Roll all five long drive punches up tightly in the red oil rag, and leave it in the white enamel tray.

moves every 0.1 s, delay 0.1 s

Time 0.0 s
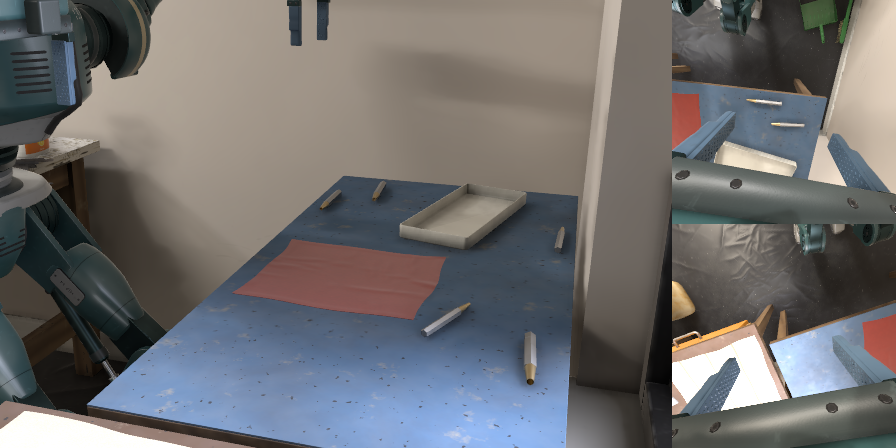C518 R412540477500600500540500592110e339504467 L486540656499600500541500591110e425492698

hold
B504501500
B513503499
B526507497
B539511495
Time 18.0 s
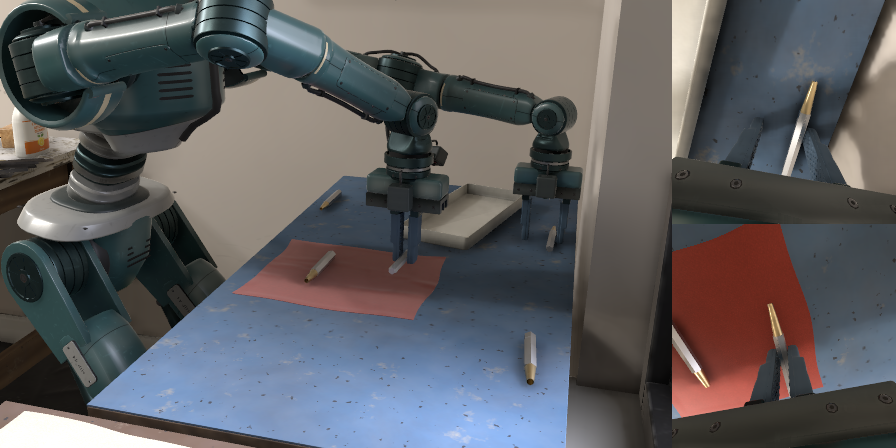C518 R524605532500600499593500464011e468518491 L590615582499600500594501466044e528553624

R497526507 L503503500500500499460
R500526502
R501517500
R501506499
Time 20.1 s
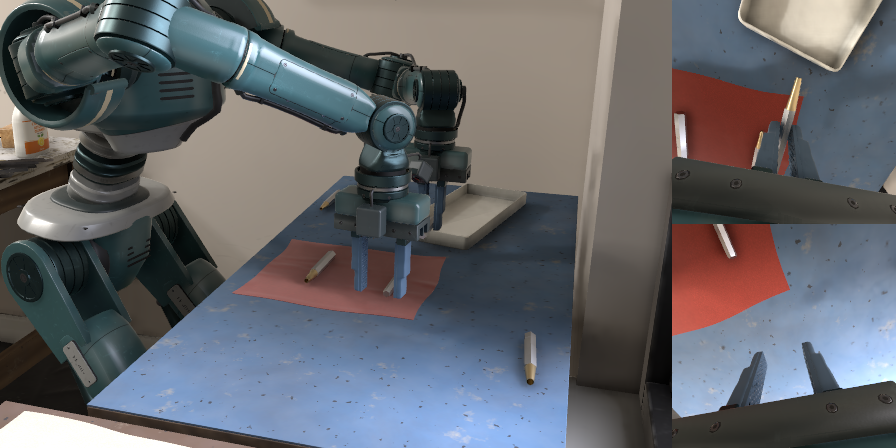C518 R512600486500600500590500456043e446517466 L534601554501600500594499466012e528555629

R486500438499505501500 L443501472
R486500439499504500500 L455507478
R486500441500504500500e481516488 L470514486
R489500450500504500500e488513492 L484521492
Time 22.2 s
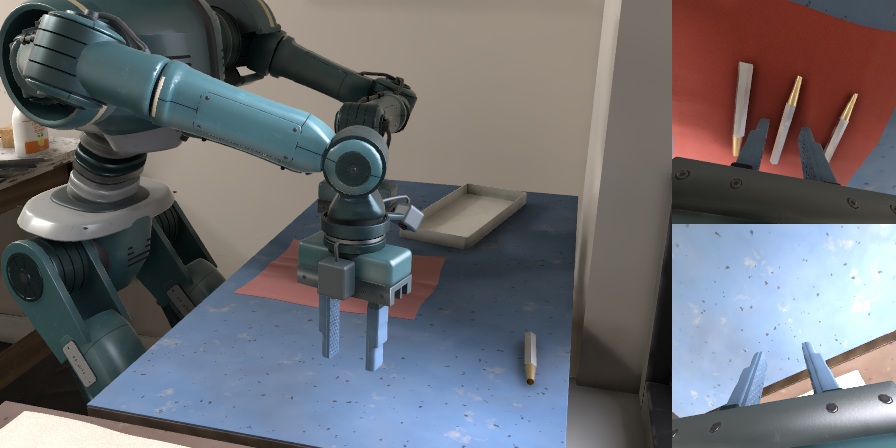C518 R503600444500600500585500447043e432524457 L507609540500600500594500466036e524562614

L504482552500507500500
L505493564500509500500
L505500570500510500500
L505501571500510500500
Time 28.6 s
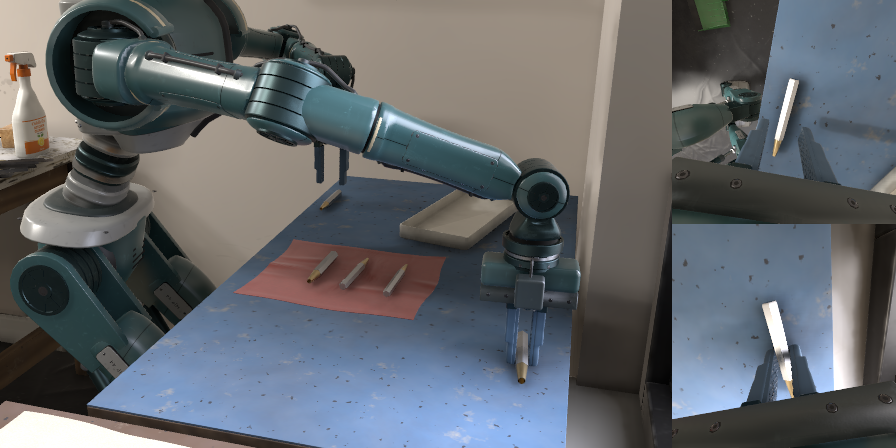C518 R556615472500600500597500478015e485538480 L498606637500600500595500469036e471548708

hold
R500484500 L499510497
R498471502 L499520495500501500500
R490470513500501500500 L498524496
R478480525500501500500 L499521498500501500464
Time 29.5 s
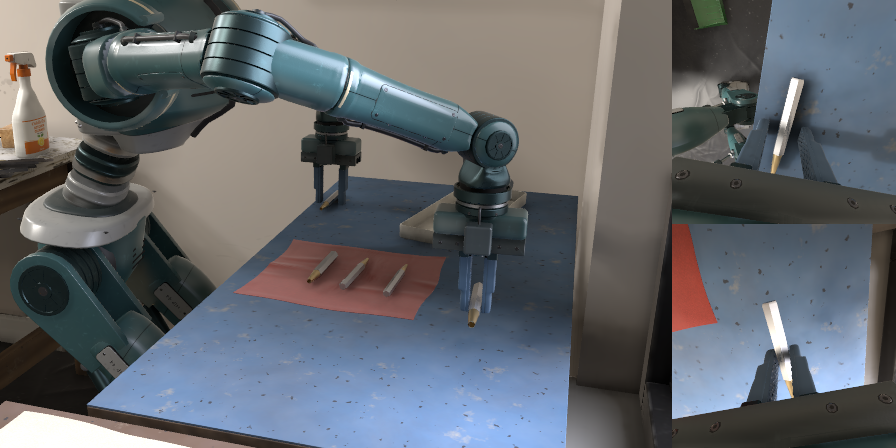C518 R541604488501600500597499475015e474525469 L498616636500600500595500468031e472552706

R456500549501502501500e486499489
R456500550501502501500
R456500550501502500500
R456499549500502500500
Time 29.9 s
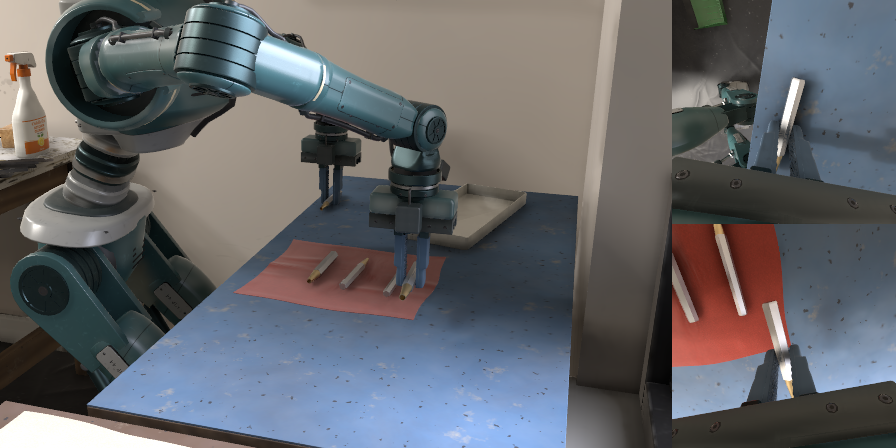C518 R522604508500600500596500472015e468522464 L498616636500600500595500468013e472552706

R455500550500502501500
R455500550501502501500
R456499549501503500500e516493515
R456499549e522493521
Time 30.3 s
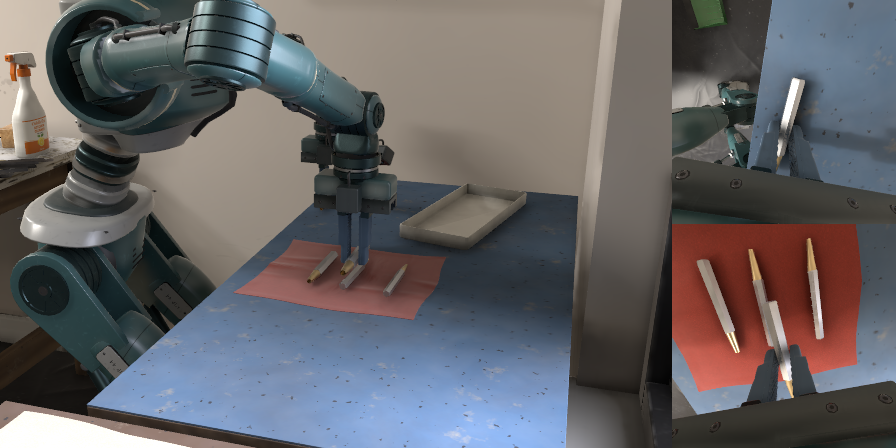C518 R504604528500600500595500469015e470521466 L498616636500600500595500468013e472552706

R459501546500502501500e526496525
R464504541501502501500e526501527
R475511527e520506521
R487519514
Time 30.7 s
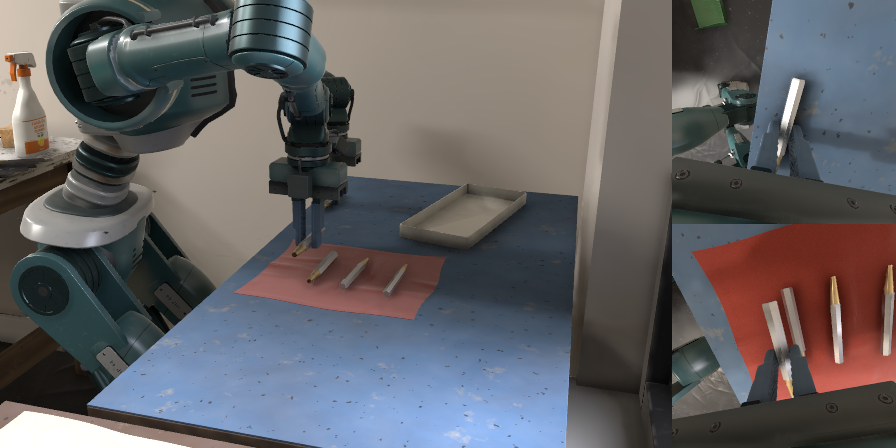C518 R487606546500600500594500467015e480519477 L498616636500600500595500468013e472553706

R496524504
R499525501500501500500
R500516500
hold
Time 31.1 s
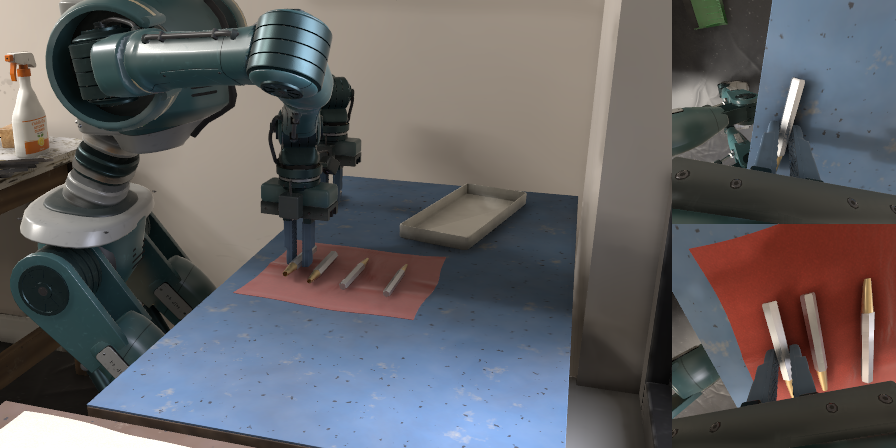C518 R485615548500600500594500466015e485525481 L498616636500600500595500468013e472552706

hold
hold
R500501499500500500510 L500483500
R500498500500500500527 L501467498
R500486500 L505463490
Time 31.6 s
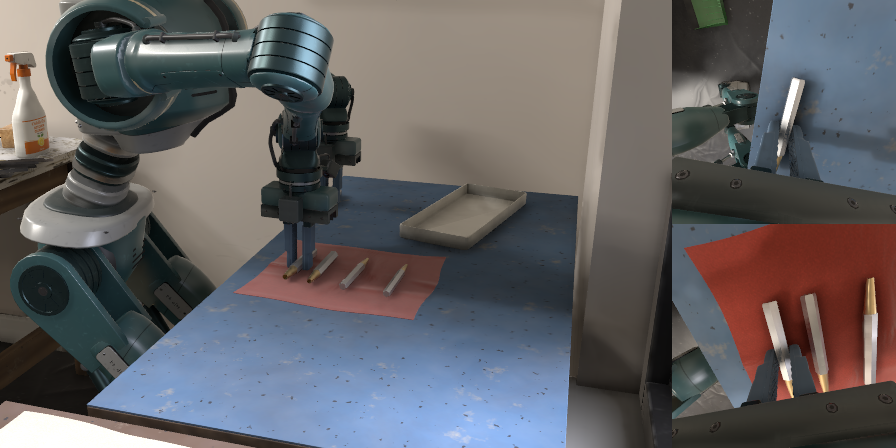C518 R485616548500600500594500466016e485526481 L498614636500600500595500468013e472552706

R502471499 L510470480500499500500
R508463490502499500500e481475484 L520482463500498500500
R515465479504498500500 L528493448500497500500
R525478464506497499500 L531499439500497501500
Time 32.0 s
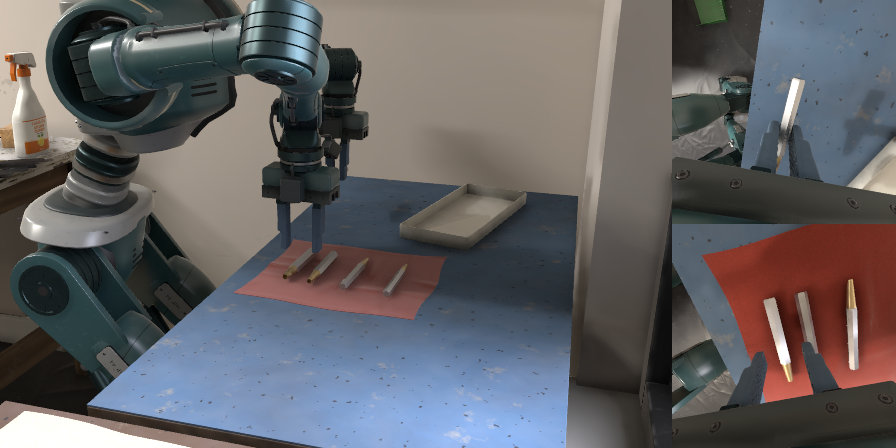C518 R486605547500600501594500466042e481519478 L502601628500600500595500469013e482552700

R534491452508496498500 L530501437499497500500e544511441
R538497446509496498500 L527501435499497500500e538506438
R538498445509496498500 L524502434500497499500
R539498445509495497500 L520503432500497499500
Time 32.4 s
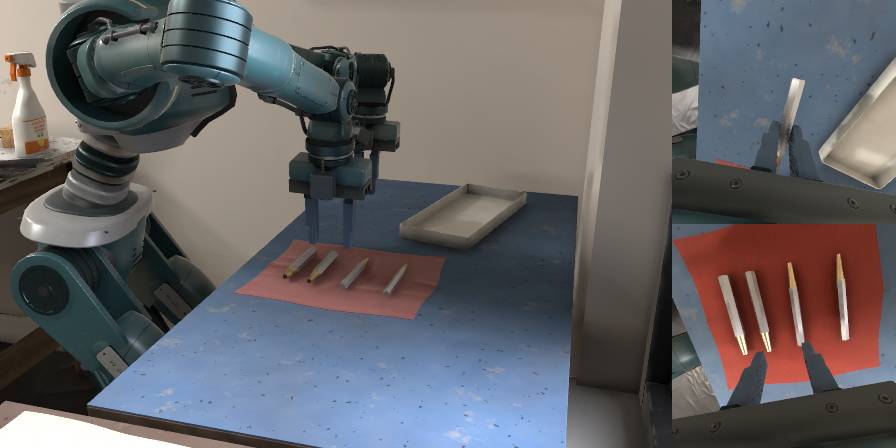C518 R499599529502599512596502471042e462520461 L515601602499600500596501474013e501557675

R539499445509495497500 L518503432499496499500
R539498444509495497500 L517504431499496500500
R538498445509495497500 L517504432499496500500
R538498445509495497500 L517504431499496499500
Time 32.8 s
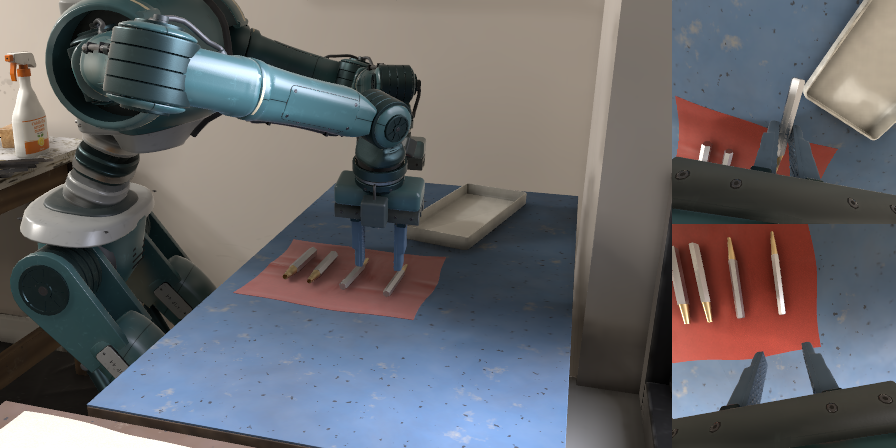C518 R516598506504596526597502477042e451526454 L523602573499600501598501479013e510559647

R537498447508496497500 L517504434499497499500
R531498456506497497500 L515503444499497499500
R523499468505497497500e515503507 L511503459
R513499482 L507501477
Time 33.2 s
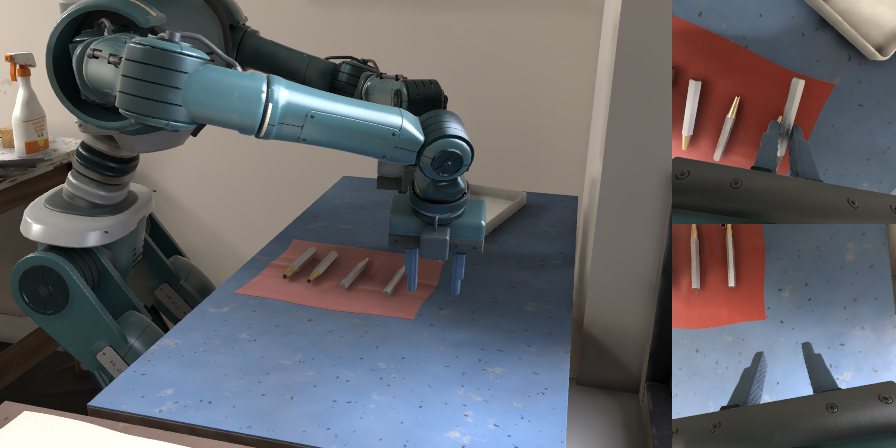C518 R531597485506592539599501483042e455530456 L529604546499600501599501484013e508555618

hold
hold
hold
hold
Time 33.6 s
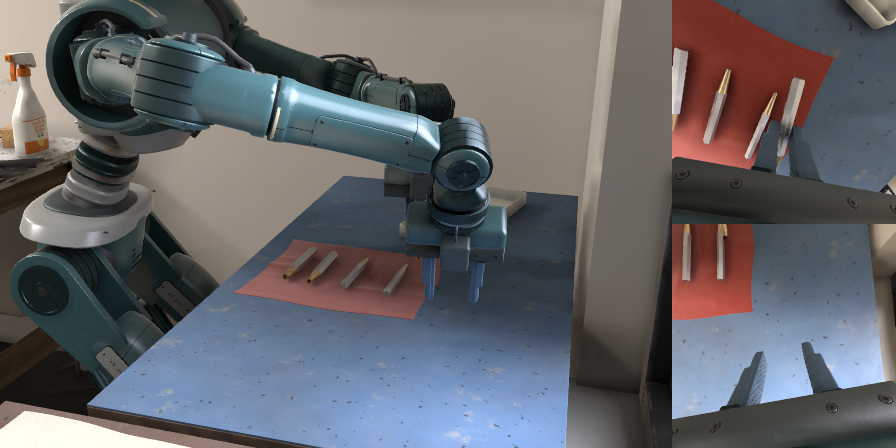C518 R535597480506591541599500485042e458530457 L531604540500600500599500484013e506554612

hold
B499502496
B495508486
B490517473
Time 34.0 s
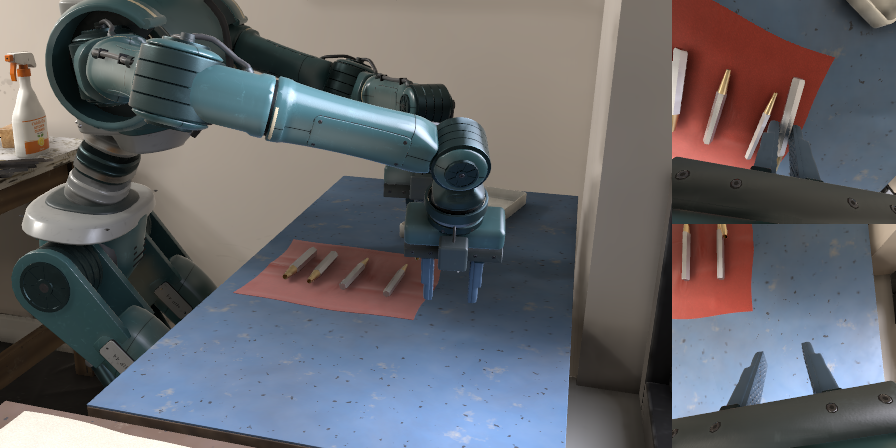C518 R534597480507591541599500484042e457530457 L531604540500600500599500483013e506554612

B485525461
B483529455
B484529455
L500500500 B486525461
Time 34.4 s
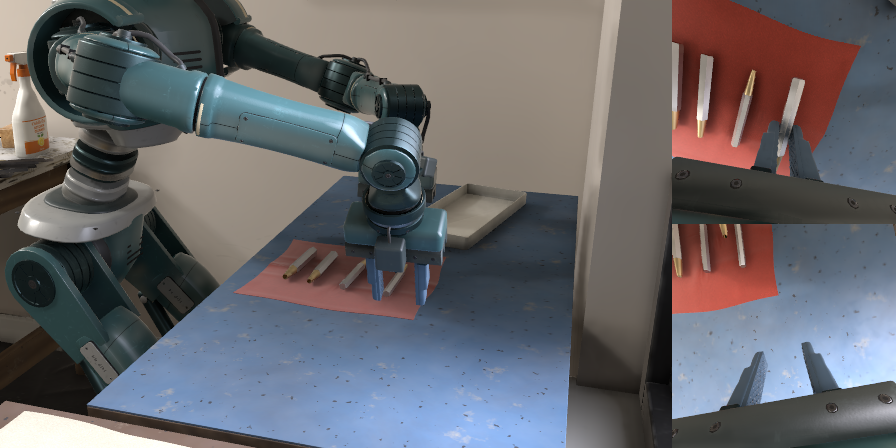C518 R516597478511591540596500473042e440530464 L520604538500600500596500472013e504554612

B490518472
B495509486
hold
hold
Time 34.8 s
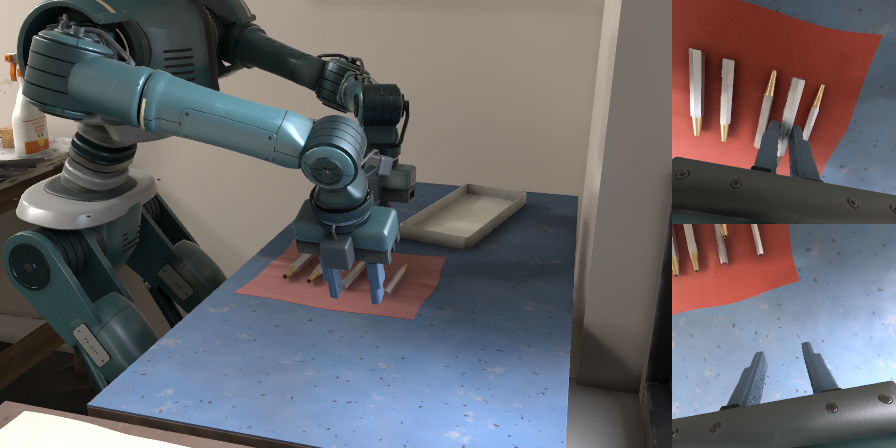C518 R506597479514591539594500466042e426530471 L514604538500600500594500465013e503554613

hold
hold
hold
L502513500500501500500
L503526499
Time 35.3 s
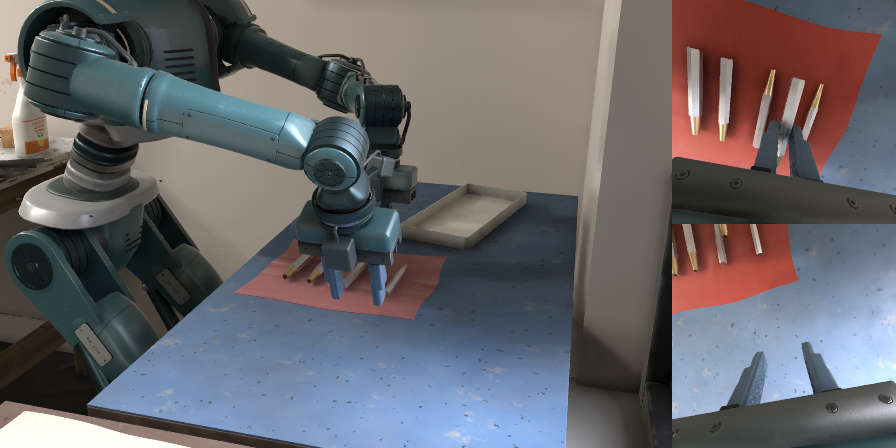C518 R506597479514591539594500466042e426530470 L514604538500600500594500466013e503554613

L502530500501501500500
L501524499
L501514500
L500506500
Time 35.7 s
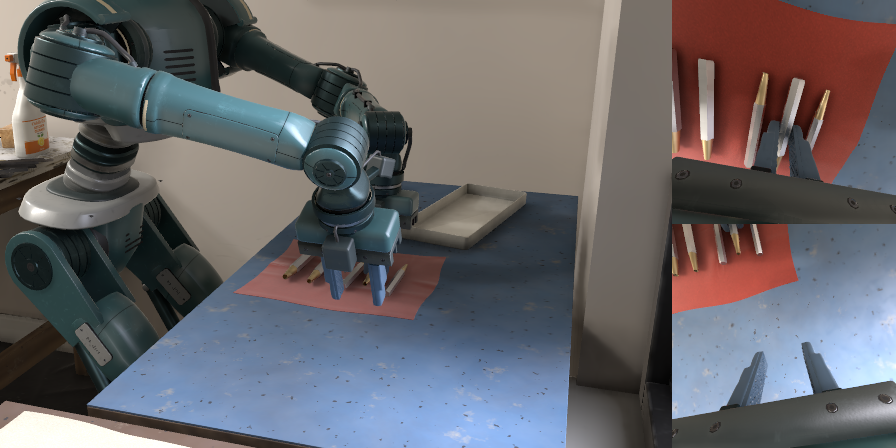C518 R506597479514591539594500466042e426530471 L515615538500600500593500464013e501559612

hold
hold
L500501501
L500501501500500501510
L500500501500500501507
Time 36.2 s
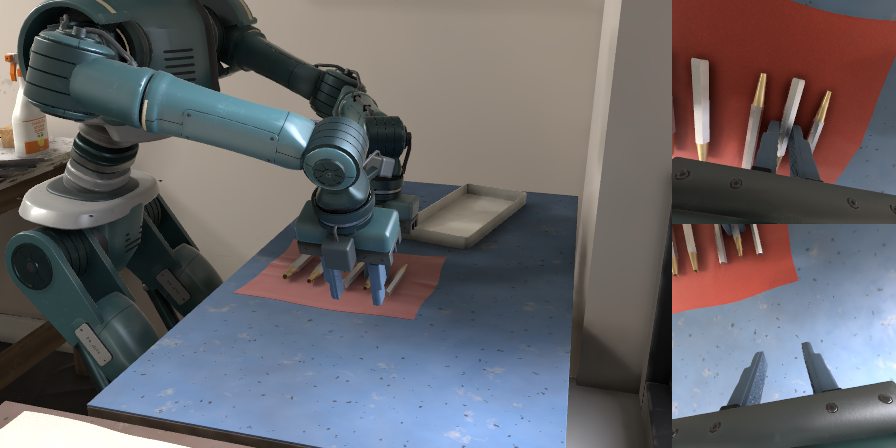C518 R506597479514591539594500466042e426530471 L515615538500600500593500464013e500559612

hold
L500501500500500500500
L500500500
L500498500
L500496500
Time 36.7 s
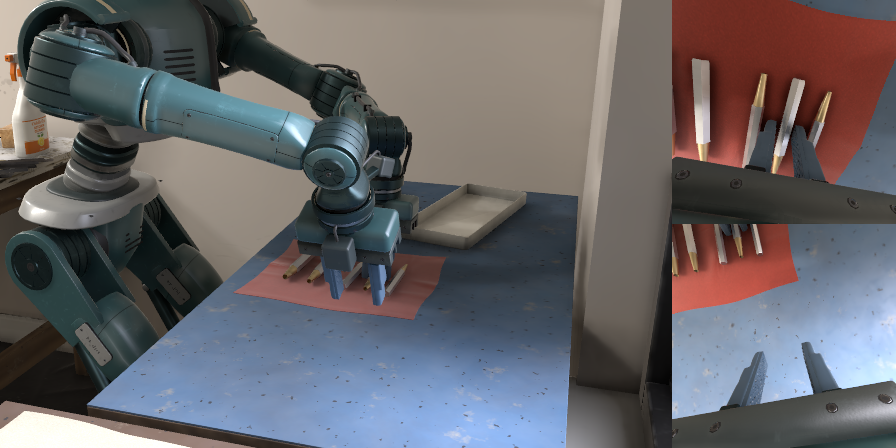C518 R506597479514591539594500466042e426530471 L515615538500600500593500464020e501559612

L500494500
L500493500
L500492500
L500492500
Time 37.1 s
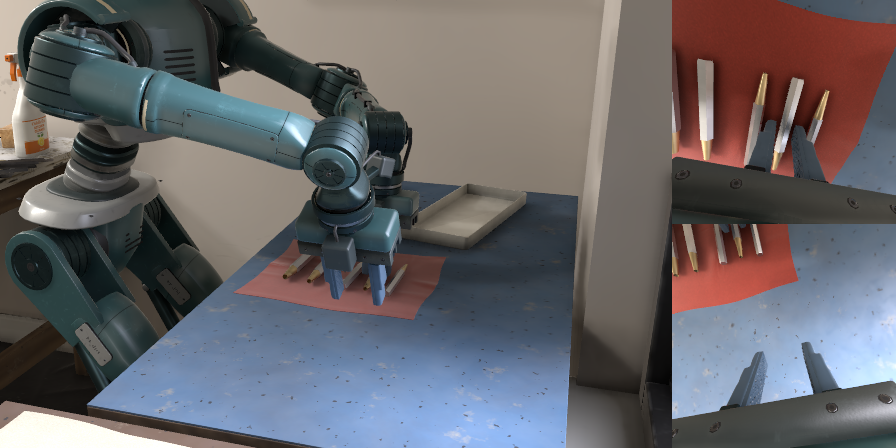C518 R506597479514591539594500466042e426530471 L515613538500600500593500464020e501558612

L500492500
L500492500
L500493500
L501494500500500500540
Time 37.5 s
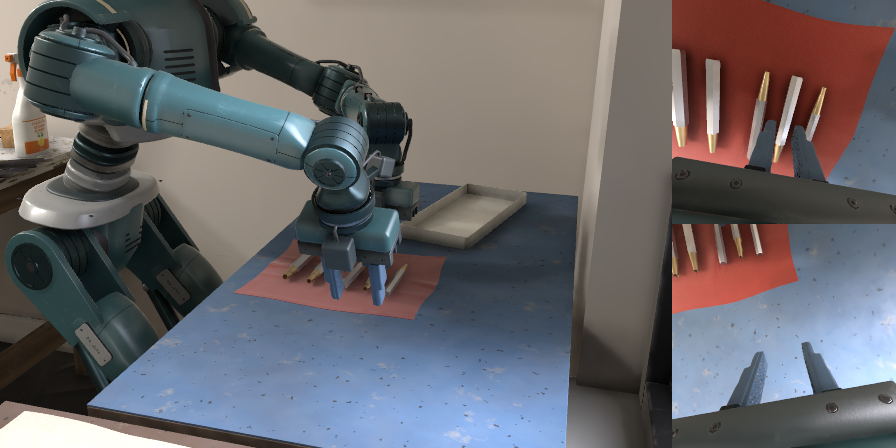C518 R506597479514591539594500466042e426530471 L515610538500600500593500464020e502557612

L500497500500500500540
L500503500500500500540
L500514500500500500540
L500522500500500500540
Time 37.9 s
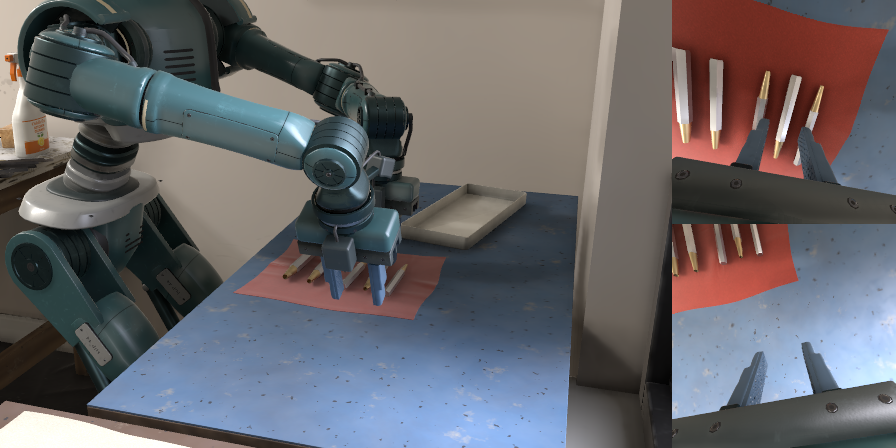C518 R506597479514591539594500466042e426530471 L515609538500600500593500464041e502556613

L499521500500500500540
L499519501500500500538
L499519501
hold
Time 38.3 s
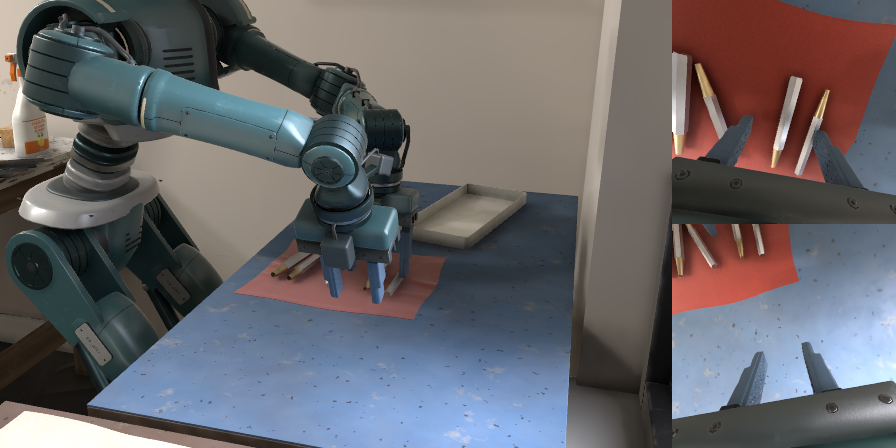C518 R506596479514591539594500466042e426530471 L515615538502600499593498464077e501559612

hold
hold
hold
hold
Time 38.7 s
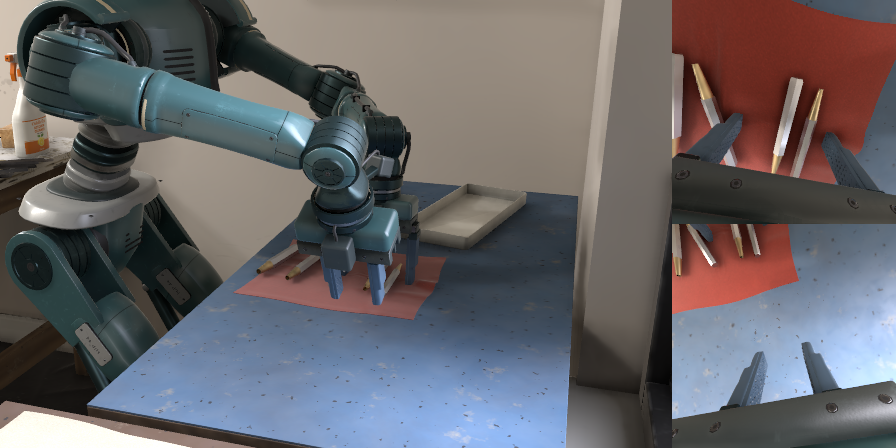C518 R506597479514591539594500466042e426530471 L515615538501600500593499464095e500560612

L500508501
L500503501
L500498501500500501490
L499497501500500501490
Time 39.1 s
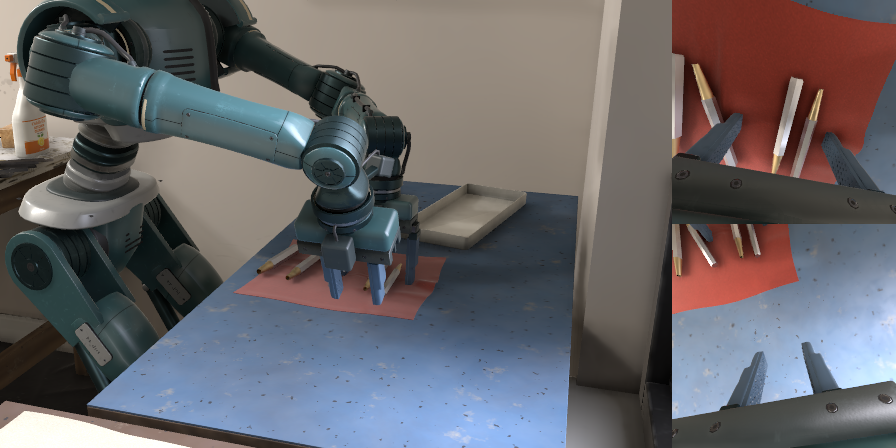C518 R506597479514591539594500466042e426530471 L515615538501600500593499464096e500560612

L498497501500500500490
L498498501500500500482
L498499501500500500468
hold
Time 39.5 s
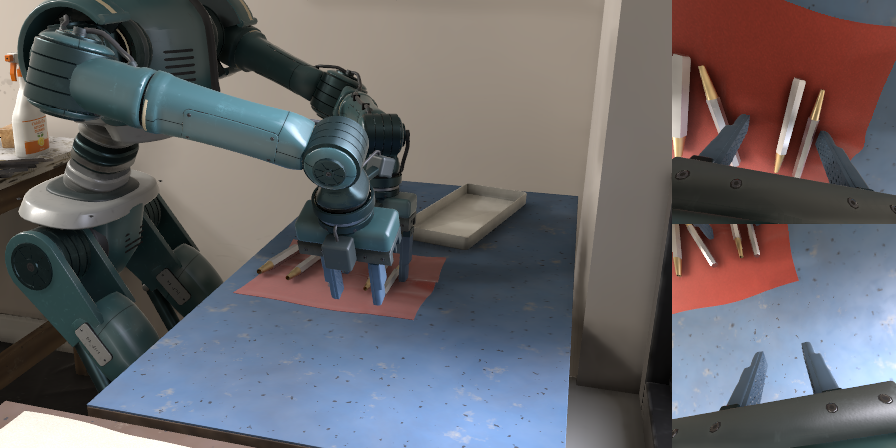C518 R506597479514591539594500466042e426530471 L514615538500600500593500464075e501560613

L498500500500500500472
L498500501
L498500501
L499500501
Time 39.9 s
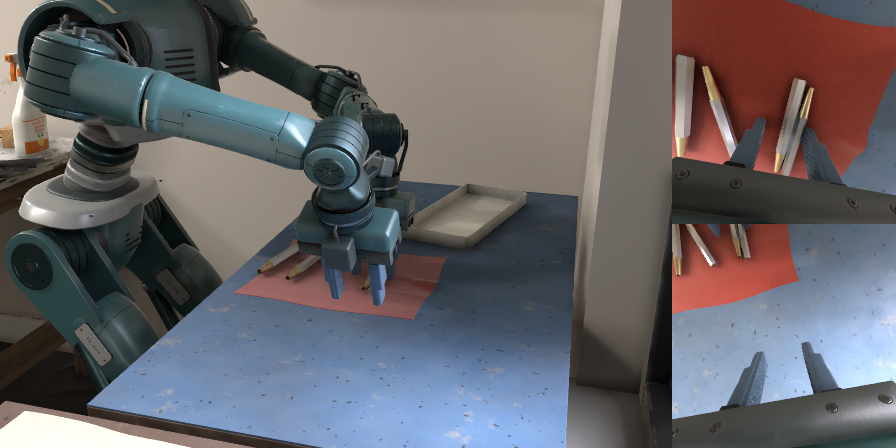C518 R506597479514591539594500466042e426530471 L513614539500600500593500464039e501560613

L499500501500500500510
L500500500
L500497499
L500488499e503491499
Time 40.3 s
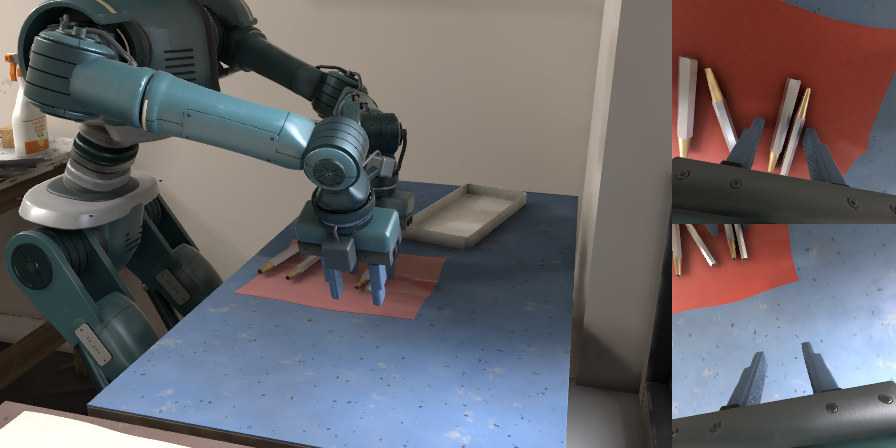C518 R506597479514591539594500466042e426530471 L513614539500600500593500464048e501560614

R501501502 L501479500499500500494
R509503512502500499500 L508478504496500502500
R518506524504501498500 L517483508491500504500
R527509535506501498500 L532490514483500507500
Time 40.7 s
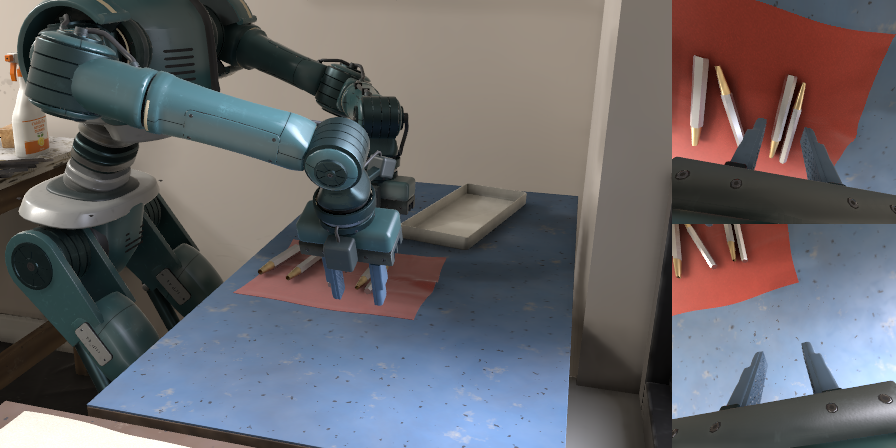C518 R507597481514590540594500466042e427530471 L514607539499600498593500464042e504557615

R531511542507501498500 L543495518477500509500
R534512545507501497500 L549497522474499510500
R532511543507501497500 L547498521474499509500
R527509536506501497500 L539498518478499507500
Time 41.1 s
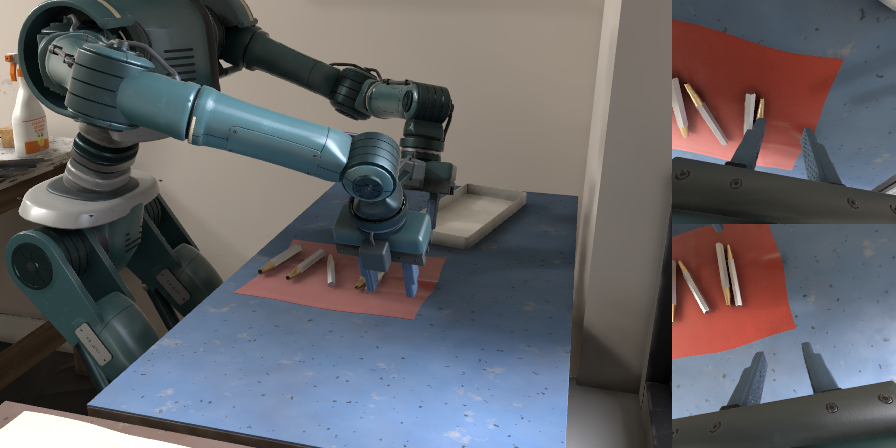C518 R520601497518586548594500465042e437534475 L530604546487594469593501464042e510562634

R520506526504501498500e518504510 L529499513484499505500
R509503513502500499500 L515499506491500503500
R503501504
hold
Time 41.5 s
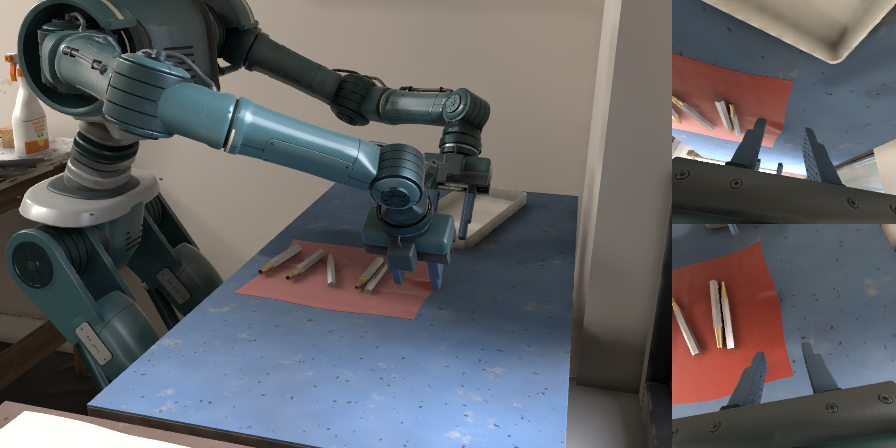C518 R528604509520582553593500464042e445537479 L542604552480582446593500464042e510566643

hold
hold
hold
hold
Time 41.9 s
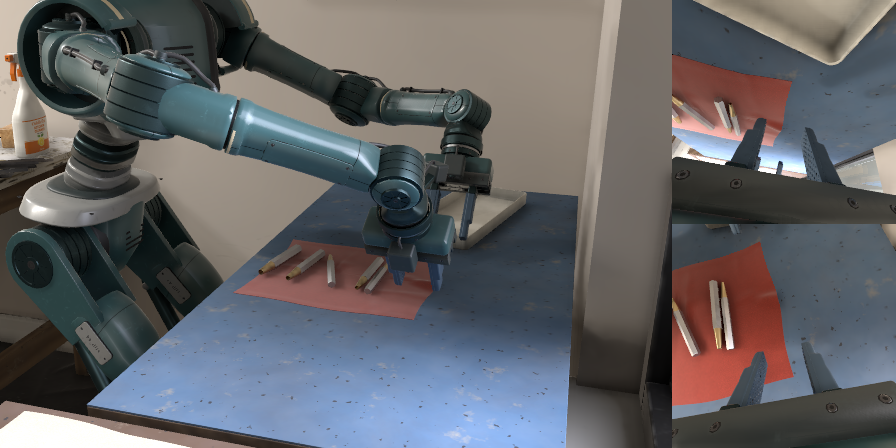C518 R528604509520582553593500464042e445537479 L542604552479582446593500464042e509566643

L499500499
hold
hold
hold
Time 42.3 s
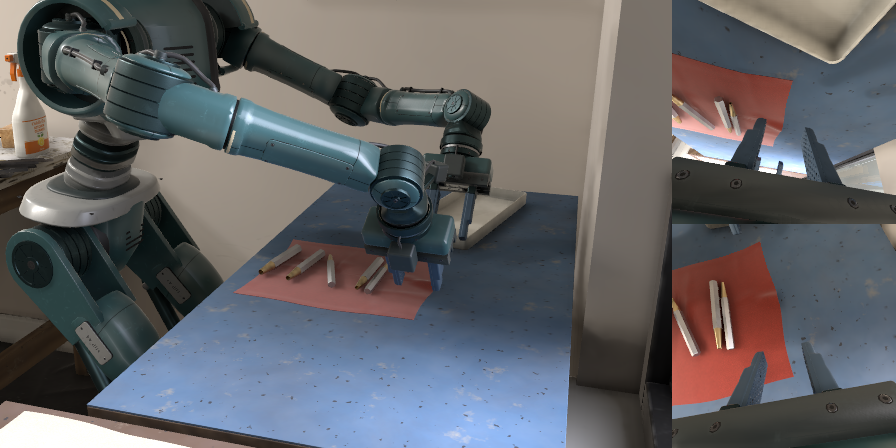C518 R528604509520582553593500464042e445537479 L542604551480582446593500464042e509566642

R493497488498500501500 L486501498506497500485
R486494474496500501500 L472501496512495500500
R478490462494500502500 L458501493517492499500
R475489457494500503500 L451502493519490499500
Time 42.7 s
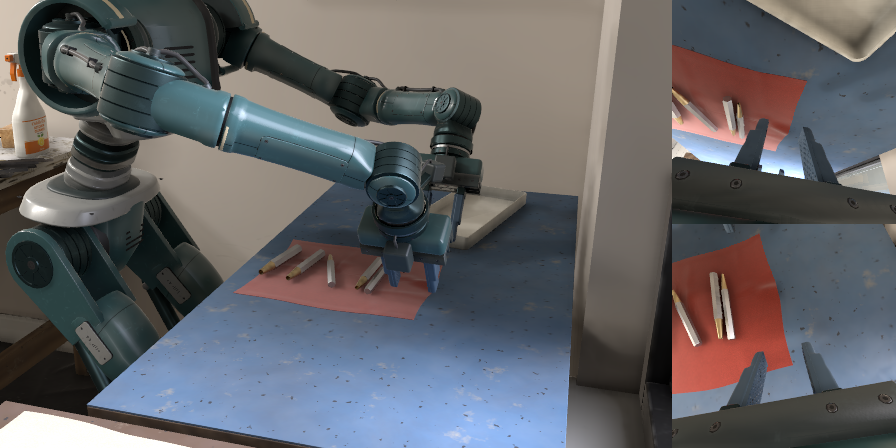C518 R525603504520584551593500464042e442536477 L537604551482586452595503468033e509566642

R474489453493500503500 L446503492521488498500
R475489454493500503500 L447502492521488497500
R479491464494500503500 L448502492520488496500
R485494474495500502500e492491497 L450503494519488496500
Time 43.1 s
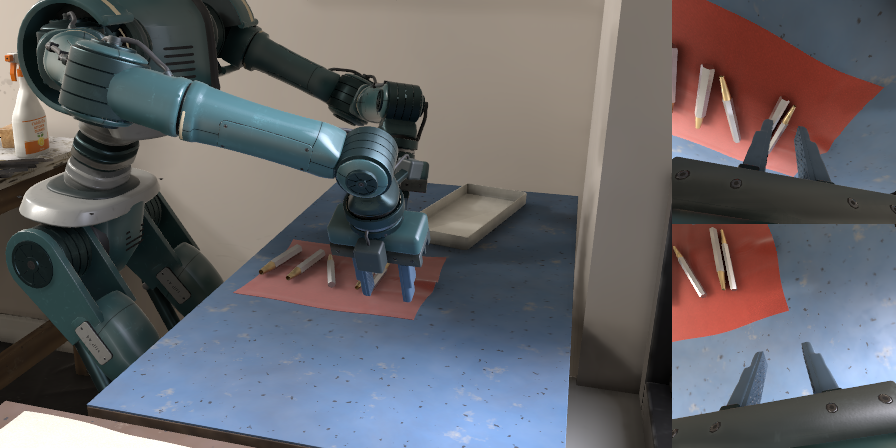C518 R515599485516589543593500464042e433532473 L516605547492597477599505485027e508564634

R492497487e496495498 L460502495515490497500
Re498497500 L472501496511493497500
R500501500 L485501498506496499500e495497486
hold
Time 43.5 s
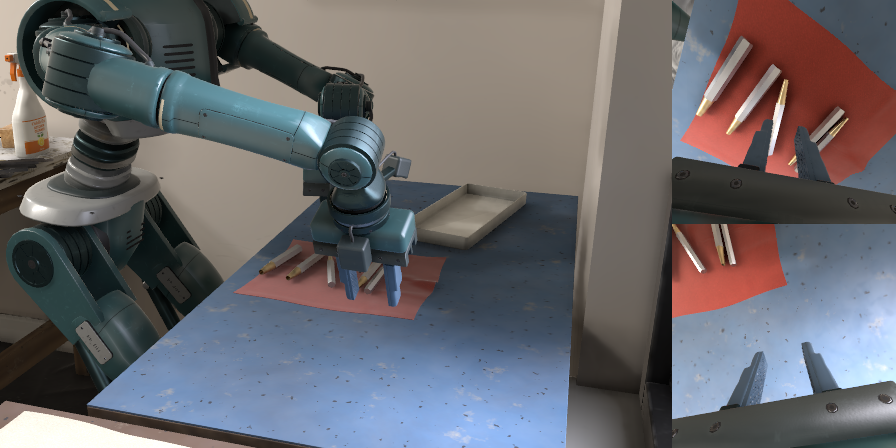C518 R511597478515591539593500464042e431530472 L499606545500600498600500501027e504562621

hold
hold
hold
hold
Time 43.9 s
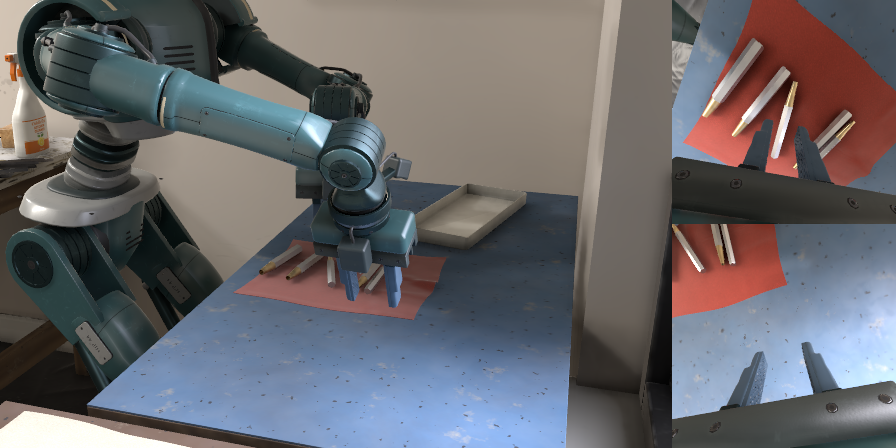C518 R511597478515591539593500464042e431529472 L497606545500600500600500502027e504562620

hold
L501500500
hold
hold
